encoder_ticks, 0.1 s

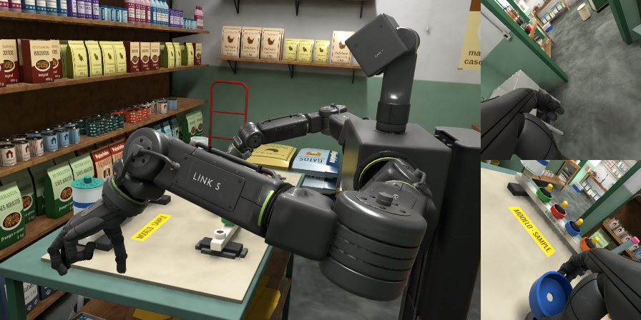R joints 102 83 -112 113 68 -47 33, 497 -374 126, 1 0 -100, 99 10 1, 52, tips 13 8 104, 20 73 106, 5 71 105, -8 35 48, -18 35 44. L joints 126 76 -115 104 77 -68 41, 529 408 265, 0 0 -100, -98 -21 0, 69, tips 13 2 105, 20 -80 105, 5 -80 105, -8 -33 55, -18 -33 50. Torso joints 751. Base. Camera 243 923 598, 14 -95 -28, -99 -16 5
3203,2996,779,3332,2817,1516,2422,52,13,8,104,20,73,106,5,71,105,-8,35,48,-18,35,44,3481,2916,736,3226,2921,1271,2515,69,13,2,105,20,-80,105,5,-80,105,-8,-33,55,-18,-33,50,751,0,0,2048

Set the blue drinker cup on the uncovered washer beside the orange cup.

3230,3133,818,3437,2880,1457,2305,37,14,19,103,19,66,106,5,64,104,-8,35,48,-18,35,44,3480,2916,735,3226,2920,1272,2515,69,13,1,105,20,-80,105,5,-80,105,-8,-34,55,-18,-33,50,751,0,0,2048
